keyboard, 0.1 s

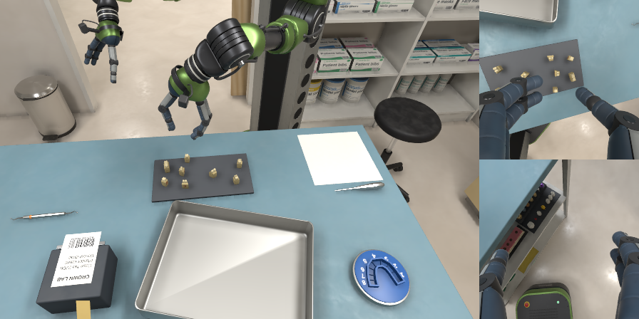R -428 558 874, -33 87 -36, -71 1 70, 126, tips 0 -75 146, 12 74 147, -12 74 147. L -119 508 549, -18 97 -16, -97 -16 16, 41, tips 0 30 146, 12 -29 147, -12 -29 147. Base. Camera 703, 2 75 66, 100 -3 0

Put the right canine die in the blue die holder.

L> a4 w1 i2 q4 l1
